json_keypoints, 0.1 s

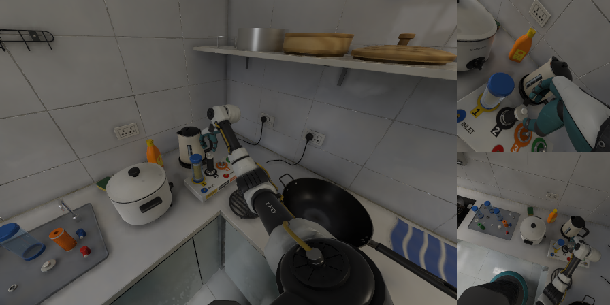R 605 -480 1016, 0 0 -100, 97 23 0, 41, tips 15 19 125, 24 76 125, 6 76 125, -10 42 60, -22 40 54. Base. Head -45 34. Camera 73 -68 1465, 56 -59 -58, -71 -71 2
{"arm": {"points": [605.0, -479.8, 1135.6, 575.2, -486.8, 1015.6, 634.9, -472.9, 1015.6], "thumb": [14.6, 19.4, 124.6], "index": [23.7, 75.6, 125.2], "middle": [6.0, 75.7, 125.0], "ring": [-10.2, 42.2, 59.9], "little": [-21.6, 39.8, 54.2]}, "base": [0.0, 0.0, 0.000], "head": [-0.787, 0.591]}

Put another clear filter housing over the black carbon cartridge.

{"arm": {"points": [605.0, -479.6, 1183.6, 573.7, -487.0, 1063.6, 636.2, -472.4, 1063.6], "thumb": [15.4, 17.4, 124.4], "index": [23.7, 76.5, 125.8], "middle": [6.0, 76.6, 124.8], "ring": [-10.2, 39.2, 63.9], "little": [-21.6, 38.8, 58.2]}, "base": [-0.1, 0.2, 0.000], "head": [-0.786, 0.592]}
